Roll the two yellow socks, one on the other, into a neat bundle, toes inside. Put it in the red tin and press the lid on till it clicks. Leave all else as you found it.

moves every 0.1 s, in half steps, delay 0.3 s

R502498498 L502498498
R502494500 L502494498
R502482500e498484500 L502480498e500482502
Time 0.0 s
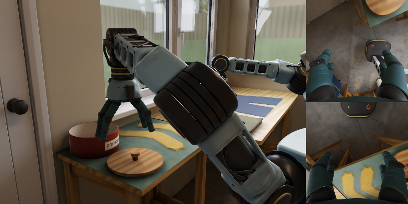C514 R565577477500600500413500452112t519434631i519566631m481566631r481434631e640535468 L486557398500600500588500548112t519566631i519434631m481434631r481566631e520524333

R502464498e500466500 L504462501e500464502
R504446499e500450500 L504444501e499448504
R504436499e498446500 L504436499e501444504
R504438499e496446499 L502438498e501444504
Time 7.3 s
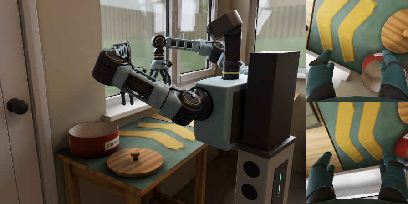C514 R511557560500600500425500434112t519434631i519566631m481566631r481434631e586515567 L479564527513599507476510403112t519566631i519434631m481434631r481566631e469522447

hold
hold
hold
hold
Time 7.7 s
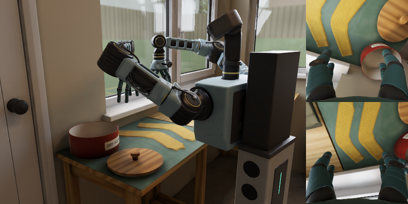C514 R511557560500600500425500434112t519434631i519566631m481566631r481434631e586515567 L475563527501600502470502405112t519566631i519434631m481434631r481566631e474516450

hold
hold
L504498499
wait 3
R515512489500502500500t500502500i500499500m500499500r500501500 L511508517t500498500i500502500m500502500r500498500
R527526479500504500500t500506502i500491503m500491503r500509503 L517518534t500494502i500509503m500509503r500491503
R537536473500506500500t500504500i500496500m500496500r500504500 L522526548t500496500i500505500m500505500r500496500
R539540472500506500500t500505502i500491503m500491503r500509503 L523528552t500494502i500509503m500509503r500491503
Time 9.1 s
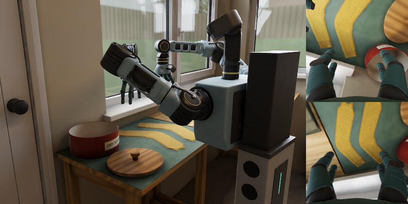C514 R516563556500600500423500436102t519440633i519558633m481558633r481442633e591515570 L478568536501600501470501405101t519559633i519442633m481442633r481558633e475516457

R537538473498506500500t500501499i500502498m500502498r500498498 L522528548t500498499i500498498m500498498r500502498
R535538473500506500500t500504500i500499499m500499499r500501499 L521530545t500496500i500502499m500502499r500498499
R532538474t500504500i500497499m500497499r500503499 L519530543500500500500t500495500i500504500m500504500r500497500
R530538474500506500500t500504499 L518530541t500495500i500504500m500504500r500496500
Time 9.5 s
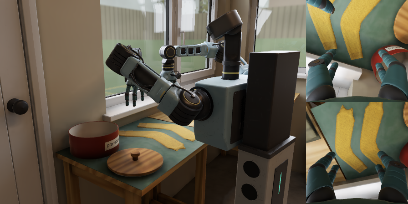C514 R522570551500600500421500439096t519443631i519555632m481555632r481445632e596515572 L482573545500600501470501405097t519557631i519444632m481444632r481557632e477517466

R527536477t500504500i500496500m500496500r500504500 L516530538t500496500i500504500m500504500r500496500
R527536477498506500500t500505500i500495500m500495500r500505500 L517532536t500495500i500504500m500504500r500491500
R527534479498506500500t500506500i500495500m500495500r500505500 L515532534t500495500i500504500m500504500r500496500
R525534479500506500500e505502503 L514530532t500495500i500509500m500509500r500496500
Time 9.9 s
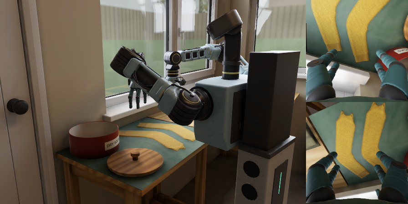C514 R528577547500600500419500442088t519448631i519552631m481552631r481448631e599516574 L485578552501600501470501405088t519551631i519447631m481447631r481553631e480520474

R523534480500506500500t500505500i500495500m500495500r500505500e504500501 L512530529t500495500i500504500m500504500r500496500
R520534482500506500500t500505500i500495500m500495500r500505500 L512530527t500495500i500504500m500504500r500491500
R520532484500506500500t500505500i500495500m500495500r500505500 L513532525t500495500i500504500m500504500r500496500
R520532484t500505500i500495500m500495500r500505500 L511530525t500495500r500496500e518516529
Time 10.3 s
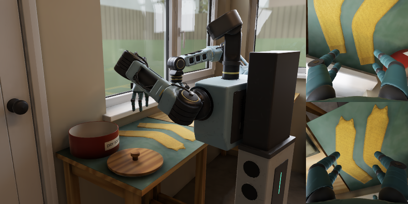C514 R532583543500600500417500445077t519454631i519547631m481547631r481453631e601517575 L487584558501600501470501405076t519545631i519454631m481454631r481548631e482523481

R520532484500506500500t500505500i500495500m500495500r500505500 L511532523500500502500t500495500i500504500m500504500r500496500
R520532484500506500500t500505500i500495500m500495500r500505500 L509530523t500495500i500504500m500504500
R518530485500506500500t500505500i500495500m500495500r500505500 L510530521t500495500i500504500m500504500r500496500
R518530485500506500500t500505500i500495500m500495500r500505500 L512530521t500495500i500510500m500510500r500496500
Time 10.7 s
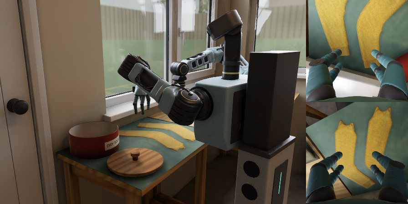C514 R535589540500600500415500447065t519460631i519542631m481542631r481458631e601517575 L489589563501600501470501405066t519539631i519457631m481457631r481542631e485527486

R518532485t500505500i500495500m500495500r500505500 L510530521t500495500i500504500m500504500r500495500
R518532483498506500500t500505500i500495500m500495500r500505500e496502501 L509530523t500495500i500505500m500505500r500490500
R518532483498506500500t500505500i500495500m500495500r500505500 L510530521t500496500i500505500m500505500r500495500
R518530485500506500500t500505500i500495500m500495500r500505500 L512530521t500495500r500495500
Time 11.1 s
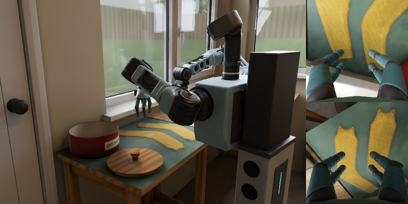C514 R538595538500600501413500451054t519466631i519536631m481536631r481464631e601518576 L491595567500600500470500405053t519533631i519464631m481464631r481537631e488530490

R518532485500506500500t500505500i500495500m500495500r500505500 L512530521t500496500i500505500m500505500r500494500
R518530485t500503500i500495500m500495500r500505500 L510530521i500506500m500506500
R513520488500504500500t500504499i500493499m500493499r500507499 L507520514t500496499i500506499m500506499r500494499
Rt500511497i500482495m500482495r500518495 Lt500490497i500515496m500515496r500486496
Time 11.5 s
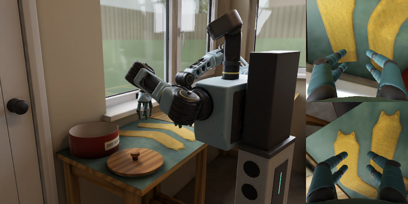C514 R541600536500600500411500454042t519472631i519531631m481531631r481469631e600518576 L493600571500600500470500405043t519528631i519469632m481469632r481531632e490534495

Rt500499500i500499500m500499500r500501500 Lt500501500i500502500m500502500r500499500
Rt500497501i500503501m500503501r500497501 Lt500503501
R500500498
hold
